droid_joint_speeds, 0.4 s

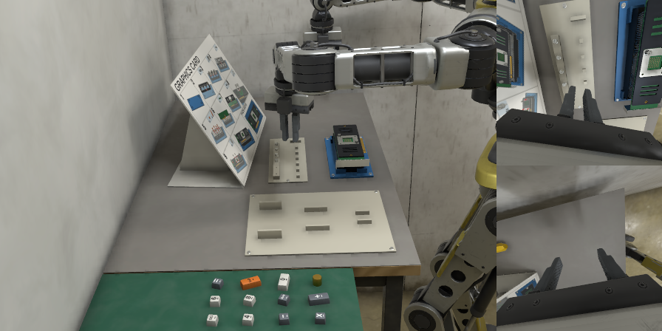R joints 94 32 -98 67 -85 85 -83, 560 -215 122, 0 0 -100, -88 -48 0, 67. L joints 93 40 -103 96 -89 79 -26, 468 175 83, 0 0 -100, -99 -14 0, 16. Torso joints 433. Base. Camera -186 1391 722, 48 -75 -46, -86 -51 -7

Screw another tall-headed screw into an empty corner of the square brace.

[0.00, 0.00, 0.00, 0.00, 0.00, 0.00, 0.00, 0.39, -0.12, -0.07, 0.01, -0.38, -0.01, -0.06, 1.08, 0.86, -0.001, 0.000, 0.000, 0.000]
